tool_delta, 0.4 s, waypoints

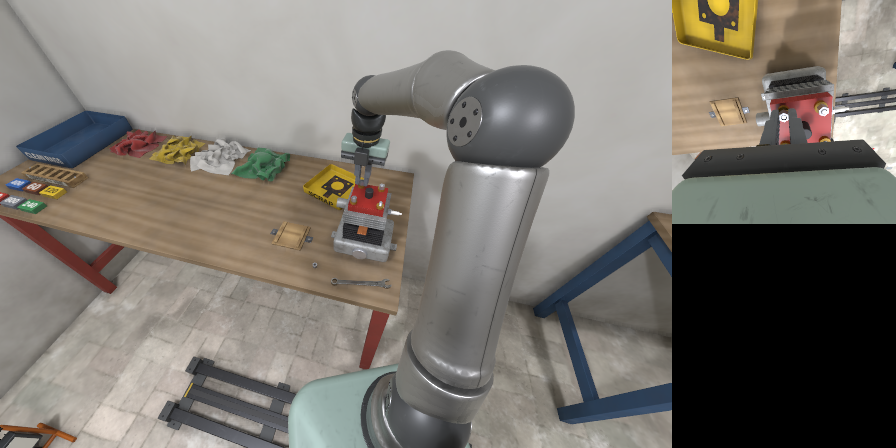R 72 458 568, 0 100 0, 95 0 -32, 12. Head -10 48. Camera 680, 0 75 66, 100 0 0

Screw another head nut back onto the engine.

R500500500500500524488 E499500
